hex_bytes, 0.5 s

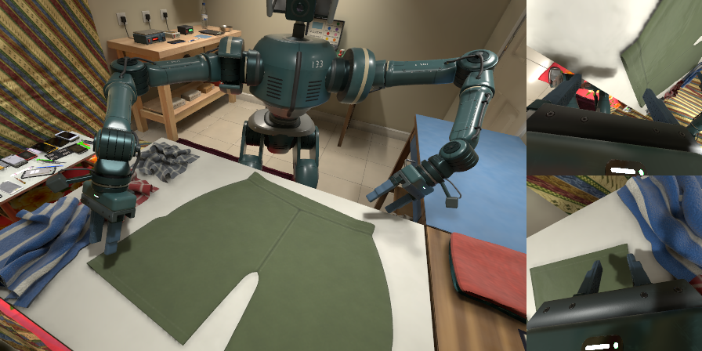R -304 457 319, -18 88 -45, -84 10 53, 45. L 362 464 490, -61 79 -2, -76 -59 -27, 110. Base. Camera 1275, 4 62 78, 100 -7 0

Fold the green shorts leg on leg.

80080080080080080096781E7247C98118297D60008027FC7FC
